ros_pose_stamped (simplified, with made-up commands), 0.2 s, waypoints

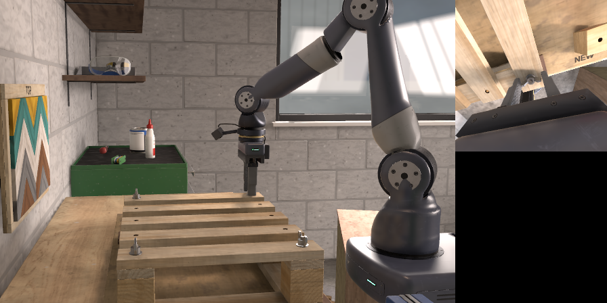R 366 -216 148, 1 -1 -100, -2 -100 1, 44. Base. Camera 634 1034 403, -16 -98 -13, -99 17 1
pose: {position: {x: 0.3661, y: -0.2162, z: 0.1477}, orientation: {x: 1.000, y: -0.010, z: 0.006, w: 0.007}}
gripper: {position: 0.0438}
base: {forward: 0.0000, left: 0.0000, turn_left: 0.000}

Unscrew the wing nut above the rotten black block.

pose: {position: {x: 0.3662, y: -0.2161, z: 0.1474}, orientation: {x: 1.000, y: -0.013, z: 0.008, w: 0.007}}
gripper: {position: 0.0276}
base: {forward: 0.0000, left: 0.0001, turn_left: 0.000}
